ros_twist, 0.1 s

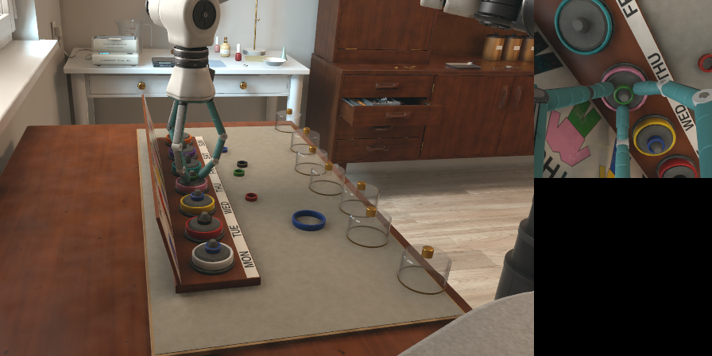R 647 -382 56, 0 0 -100, -20 98 0, 24, tips 0 -19 199, 17 10 199, -15 8 199. Base. Camera 1024 429 438, -52 -76 -40, -84 54 6

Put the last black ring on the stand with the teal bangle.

twist: {linear: {x: 0.000, y: 0.000, z: 0.000}, angular: {x: 0.00, y: 0.00, z: 0.00}}
gripper: {position: 0.035}
thumb: {thumb_x: 0.000, thumb_y: -0.018, thumb_z: 0.000}
index: {index_x: 0.016, index_y: 0.012, index_z: -0.001}
middle: {middle_x: -0.026, middle_y: 0.014, middle_z: -0.002}
cmd_vel: {linear: {x: 0.000, y: 0.000}, angular: {z: 0.00}}
